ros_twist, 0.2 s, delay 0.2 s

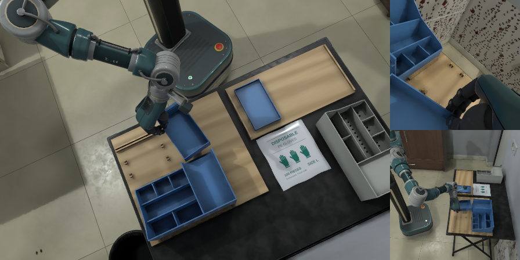R 414 -453 89, 13 6 -99, -18 -98 -9, 0, tips 15 40 124, 24 52 125, 7 51 125, -10 43 56, -22 41 51. Base. Camera 750 -540 1004, -27 15 -95, 74 67 -10

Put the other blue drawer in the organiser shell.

twist: {linear: {x: 0.018, y: -0.010, z: -0.001}, angular: {x: 0.00, y: 0.00, z: -0.04}}
gripper: {position: 0.000}
thumb: {thumb_x: 0.000, thumb_y: 0.000, thumb_z: 0.000}
index: {index_x: 0.000, index_y: 0.000, index_z: 0.000}
middle: {middle_x: 0.000, middle_y: 0.000, middle_z: 0.000}
ring: {ring_x: 0.000, ring_y: 0.000, ring_z: 0.000}
little: {little_x: 0.000, little_y: 0.000, little_z: 0.000}
cmd_vel: {linear: {x: 0.000, y: 0.000}, angular: {z: 0.00}}
